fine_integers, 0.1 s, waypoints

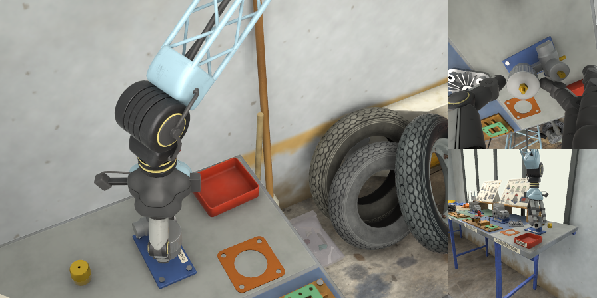R 771 -151 98, 0 1 -100, -24 -97 -1, 58, tips 0 -41 175, 30 107 171, 0 40 178, -30 110 168. Camera 803 567 1045, -13 -68 -72, -98 19 -1
77085,-15141,9754,-31129,3788,22,5777,0,-4131,17536,3034,10673,17073,0,3976,17777,-3034,10969,16801

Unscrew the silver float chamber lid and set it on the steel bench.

77116,-15193,9754,-31142,3953,81,6871,0,-4674,17538,3034,12337,15861,0,4476,17777,-3034,12351,15808
